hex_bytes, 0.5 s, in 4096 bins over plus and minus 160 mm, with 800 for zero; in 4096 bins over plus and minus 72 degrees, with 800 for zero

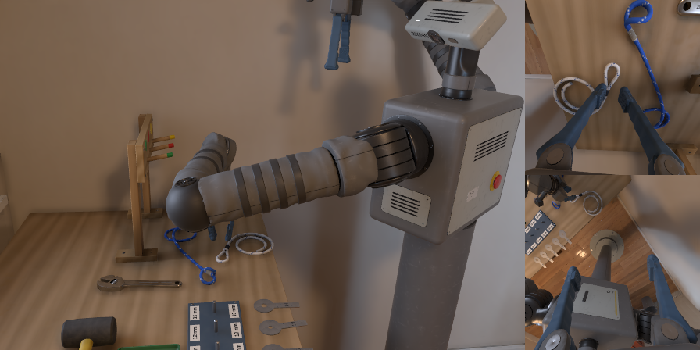R 201 167 1233, 0 100 0, 37 0 93, 124. L -90 635 1147, 3 100 8, -100 3 3, 24. Camera 704, 1 37 93, 100 -4 0

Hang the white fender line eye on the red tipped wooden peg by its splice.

8018018008008008000006FA7A387C7EA853892CF0
